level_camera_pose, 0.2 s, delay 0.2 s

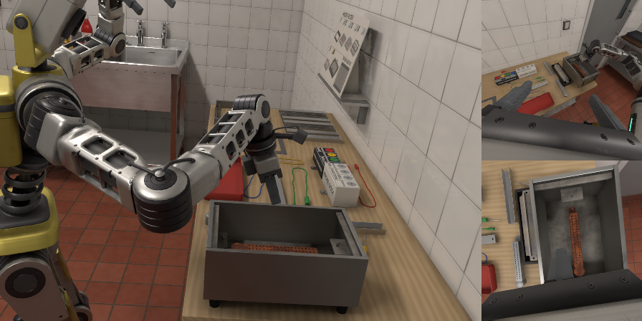R 112 459 868, 33 94 4, 13 0 -99, 0. L -216 118 1248, 72 56 -42, -57 12 -81, 110. Base. Camera 657, 3 40 92, 100 -8 0
R528615467533594504513500401000 L446529562572556458443512419110 B500500500

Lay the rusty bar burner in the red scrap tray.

R529622463533594503508500400040
